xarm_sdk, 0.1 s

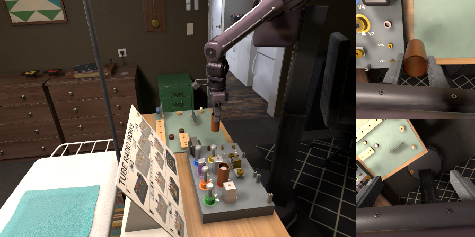R 435 88 574, 0 0 -100, 0 -100 0, 110. L 222 432 166, 0 0 -100, 39 -92 0, 36. Base. Camera 41 1250 595, 35 -81 -46, -93 -37 -5
right.set_servo_cartesian([434.6, 88.3, 574.2, 179.9, 0.1, 0.1])
right.set_gripper_position(850)
left.set_servo_cartesian([222.1, 431.8, 165.8, 179.8, 0.0, 22.9])
left.set_gripper_position(281)
base.move(0.0, 0.0, 0.0)

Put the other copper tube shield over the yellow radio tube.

right.set_servo_cartesian([435.7, 87.9, 573.9, 179.9, 0.1, 0.1])
left.set_servo_cartesian([211.1, 491.3, 194.9, 179.8, 0.1, 25.4])
left.set_gripper_position(266)
base.move(-0.1, -0.1, 0.0)
